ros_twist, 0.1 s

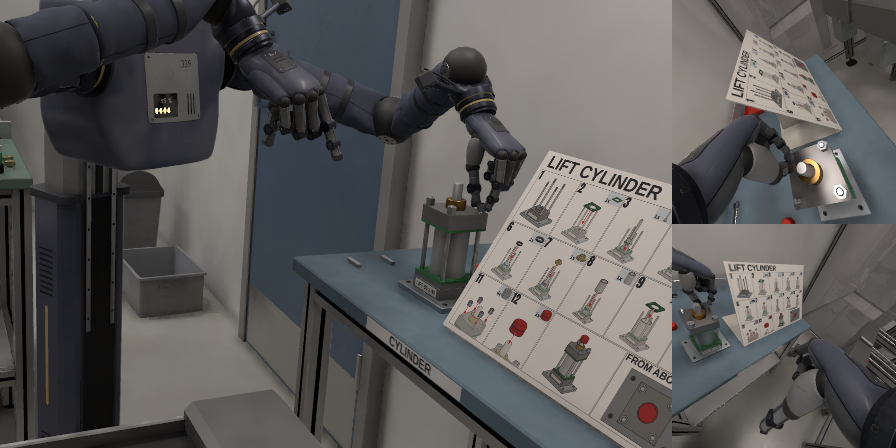R 467 -109 254, 1 26 -97, 100 -5 0, 72, tips 15 -12 123, 15 106 124, 6 44 74, -10 40 66, -21 39 60. L 632 163 170, -3 -7 -100, -94 33 0, 2, tips 16 -35 125, 16 -60 126, 7 -45 63, -11 -42 56, -22 -42 51. Base. Camera 1055 -956 427, -51 82 -26, 84 54 9

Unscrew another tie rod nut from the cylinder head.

right_twist: {linear: {x: 0.000, y: 0.000, z: 0.000}, angular: {x: 0.00, y: 0.00, z: 0.00}}
right_gripper: {position: 0.072}
right_thumb: {thumb_x: 0.000, thumb_y: 0.000, thumb_z: 0.000}
right_index: {index_x: 0.000, index_y: 0.000, index_z: 0.000}
right_middle: {middle_x: 0.000, middle_y: 0.000, middle_z: 0.000}
right_ring: {ring_x: 0.000, ring_y: 0.000, ring_z: 0.000}
right_little: {little_x: 0.000, little_y: 0.000, little_z: 0.000}
left_twist: {linear: {x: -0.002, y: -0.004, z: 0.006}, angular: {x: 0.23, y: -0.19, z: -1.87}}
left_gripper: {position: 0.006}
left_thumb: {thumb_x: -0.003, thumb_y: 0.019, thumb_z: -0.003}
left_index: {index_x: -0.002, index_y: -0.015, index_z: -0.001}
left_middle: {middle_x: 0.000, middle_y: 0.000, middle_z: 0.000}
left_ring: {ring_x: 0.000, ring_y: 0.000, ring_z: 0.000}
left_little: {little_x: 0.000, little_y: 0.000, little_z: 0.000}
cmd_vel: {linear: {x: 0.000, y: 0.000}, angular: {z: 0.00}}
